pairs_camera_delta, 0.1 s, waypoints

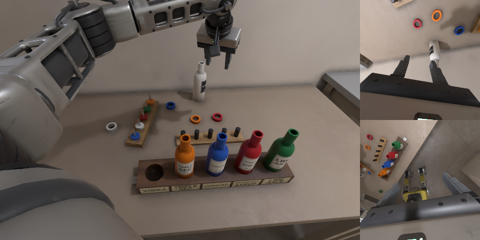R 323 -68 63, 0 71 71, 81 42 -42, 110. L 124 -188 572, 17 41 90, -90 -31 32, 52. Base. Head 36 45. Camera 1299, 0 -71 -71

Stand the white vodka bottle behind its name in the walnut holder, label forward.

R: position x=+0 y=+0 z=-1 | L: position x=-8 y=-24 z=+24 rotation rx=+3.2 ry=+6.2 rz=+3.4 | base forward=+0 left=+0 turn_left=+0.0 | head pan=-0.1 tilt=-0.1
